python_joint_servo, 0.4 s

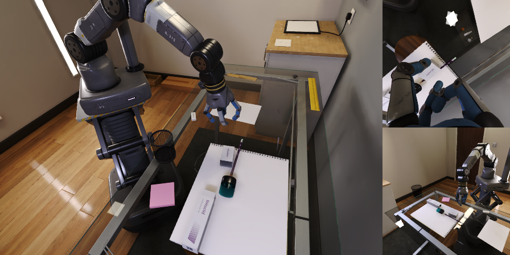R joints -39 53 71 14 45 -26, 401 356 147, 4 26 -96, 57 79 24, 59, tips 0 -46 123, -17 0 79, 0 27 123, -18 0 123. Torso joints 241. Camera 844 82 563, -72 24 -66, 38 92 -8
arm.servo_j([-0.676, 0.929, 1.242, 0.250, 0.789, -0.446])
arm.gripper.move(0.059)
arm.move_thumb(0.000, -0.046, 0.123)
arm.move_index(-0.017, 0.000, 0.079)
arm.move_middle(0.000, 0.027, 0.123)
arm.move_ring(-0.018, 0.000, 0.123)
torso.move(0.241)

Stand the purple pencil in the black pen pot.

arm.servo_j([-0.718, 1.165, 1.089, 0.314, 0.643, -0.330])
arm.move_middle(0.000, 0.026, 0.123)
